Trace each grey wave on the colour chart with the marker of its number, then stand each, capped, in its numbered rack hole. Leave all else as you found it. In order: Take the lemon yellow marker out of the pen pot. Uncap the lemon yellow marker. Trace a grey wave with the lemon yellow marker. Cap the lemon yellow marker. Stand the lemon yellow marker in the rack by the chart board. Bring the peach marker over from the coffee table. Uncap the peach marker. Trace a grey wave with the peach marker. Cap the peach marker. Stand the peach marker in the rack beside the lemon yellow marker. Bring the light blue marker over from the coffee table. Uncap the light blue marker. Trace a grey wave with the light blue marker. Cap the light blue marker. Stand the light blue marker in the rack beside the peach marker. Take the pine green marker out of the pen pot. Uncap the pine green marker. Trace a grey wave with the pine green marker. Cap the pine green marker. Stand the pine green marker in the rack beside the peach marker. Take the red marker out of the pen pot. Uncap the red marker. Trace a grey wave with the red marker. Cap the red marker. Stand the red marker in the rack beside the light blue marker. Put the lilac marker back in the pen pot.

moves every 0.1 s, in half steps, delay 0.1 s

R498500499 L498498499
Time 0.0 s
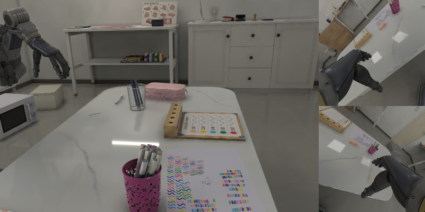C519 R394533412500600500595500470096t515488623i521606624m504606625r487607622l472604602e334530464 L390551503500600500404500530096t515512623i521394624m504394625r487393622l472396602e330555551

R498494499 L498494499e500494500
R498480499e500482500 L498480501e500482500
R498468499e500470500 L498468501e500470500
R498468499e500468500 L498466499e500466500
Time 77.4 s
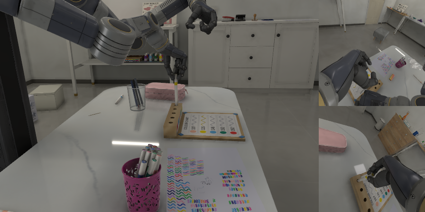C519 R509559513505600501586495551002t515537624i523553625m506556625r489543556l478542551e465515421 L527515494452564440417489555014t518474607i517433608m506456574r490460566l478461560e467523549

hold
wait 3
R500504500
R500510500t501510497m500495498
R498516499
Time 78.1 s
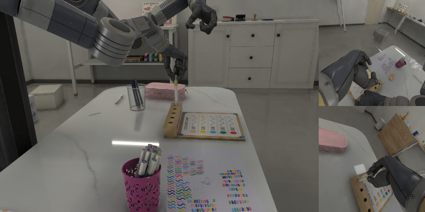C519 R509559513505600502586495551002t515537624i523553625m506556625r489543556l478542551e465515421 L527515493452564440417489555014t518474607i517433608m506456574r490460566l478461560e467523549

R498520499
R498522499
R500520500
R500516500
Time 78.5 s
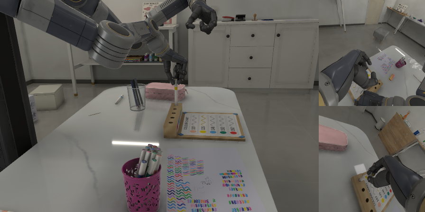C519 R509563513505600501586495551002t515537624i523553625m506556625r489543556l478542551e464517422 L527515493452564440417489555014t518474607i517433608m506456574r490460566l478461560e467523549

R498512499500500500500
R498506499
hold
hold
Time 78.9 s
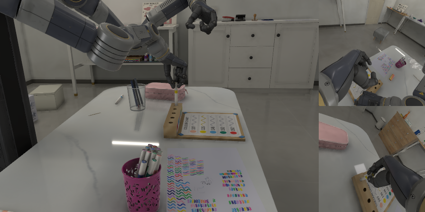C519 R509567513505600501586495551002t515537624i523553625m506556625r489543556l478542551e463518422 L527515494452564440417489555014t518474607i517433608m506456574r490460566l478461560e467523549

Rt501507498i499496499m500496498
Rt500502499i500499499m500499499
Rt500499500i500501500m500501500
Rt500498500i500502500m500502500
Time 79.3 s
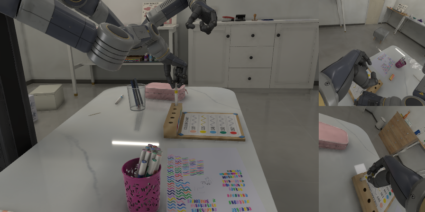C519 R509567513505600501586495551004t514536624i524553625m506557625r489543556l478542551e463518422 L527515494452564440417489555014t518474607i517433608m506456574r490460566l478461560e467523549

Rt500497500i500503500m500503500
Rt500496500i500504500m500504500
Rt500494500i500510500m500506500r500498503l501498504
Rt501496500r501497504l500499503
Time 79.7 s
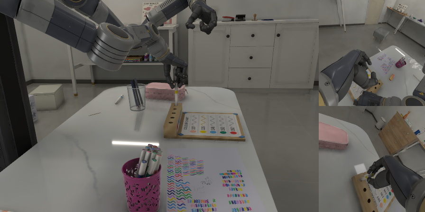C519 R509567513505600501586495551011t514533624i524557625m506561625r490543556l478542551e463518422 L527515494452564440417489555014t518474607i517433608m506456574r490460566l478461560e467523549

Ri500506500r500499505l501498506
Rr500500503
Rt500498500i500501500m501502500r500500502l500500502
R499488498i500501500r500500502l500500502
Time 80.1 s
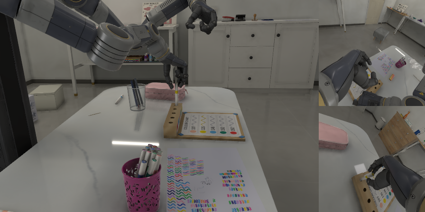C519 R509567513505600501586495551020t515530624i524565625m506564625r490541561l479539556e463518422 L527515494452564440417489555014t518474607i517433608m506456574r490460566l478461560e467523549

R499474498r500500502e510484499
R498458499r500500502l501499503
R498444499r500500502
R498430499r500500502
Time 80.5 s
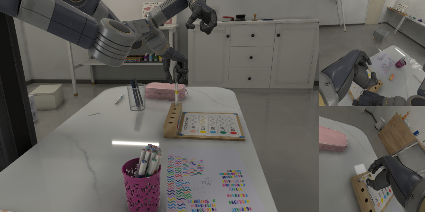C519 R509562513505600501586495551023t515528624i524566625m507566625r490541564l478539558e465515422 L527515494452564440417489555014t518474607i517433608m506456574r490460566l478461560e467523549

R498424499
R498438499r500499501
R498456499
R498476501e507482504
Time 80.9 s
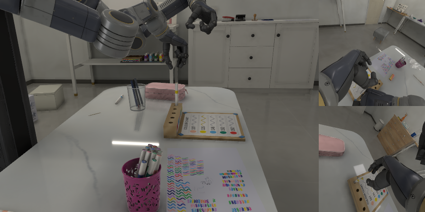C519 R509546513505600501586495551023t515528624i524566625m507566625r490540566l479539560e467510422 L527514494452564440417489555014t518474607i517433608m506456574r490460566l478461560e467523549

hold
R499498498
hold
hold
B495504494
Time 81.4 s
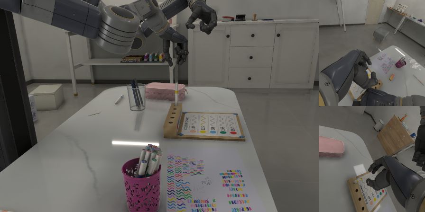C519 R509544513505600501586495551023t515528624i524566625m507566625r490540566l479539560e468508422 L527515494452564440417489555014t518474607i517433608m506456574r490460566l478461560e467523549

B486512484
L494496502 B476521473
B468529463
B462535455
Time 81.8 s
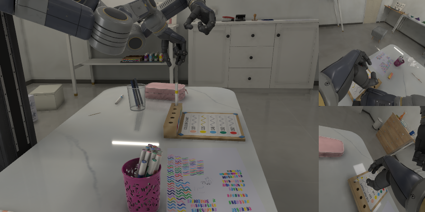C519 R507545513504600501588495547023t515528624i524566625m507566625r490540566l479539560e462508424 L524515492449564442420489559014t518474607i517433608m506456574r490460566l478461560e466523551

B458540450
B456542447
B456543446
B457541447
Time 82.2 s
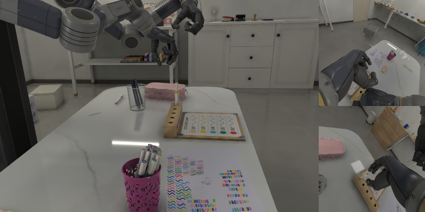C519 R498544515505600500594495533023t515528624i524566625m507566625r490540566l479539560e440508434 L511514492441564451430489570014t518474607i517433608m506456574r490460566l478461560e463523558

B460538451
B465532458
B472526467
B480518477
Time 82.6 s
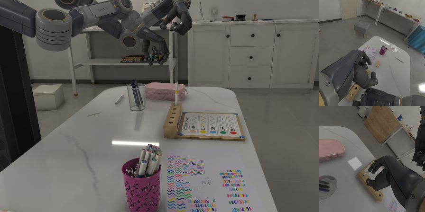C519 R490544518505600500598495520023t515528624i524566625m507566625r490540566l479539560e420508446 L501514494435564459440489579014t518474607i517433608m506456574r490460566l478461560e462523566

B490509488
hold
hold
hold
